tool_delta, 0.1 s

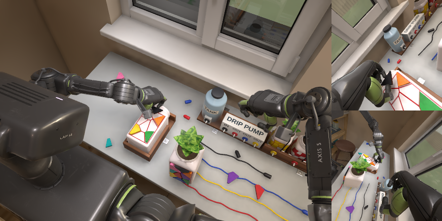R 247 667 363, -1 100 0, -68 -1 73, 17, tips 17 24 107, 17 70 108, 6 44 74, -10 40 66, -21 39 59. L -48 897 540, 0 100 -1, -78 -1 -63, 10, tips 17 -28 107, 18 -64 108, 6 -43 68, -10 -41 61, -22 -40 55. Base. Camera 1032, 0 86 51, 100 0 0

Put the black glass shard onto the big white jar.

R500500500500500500501t500500500m500500500r500500500l500500500 L502501512500500501498t500500500i500503499m500500501r500500500l500500500 B500500500
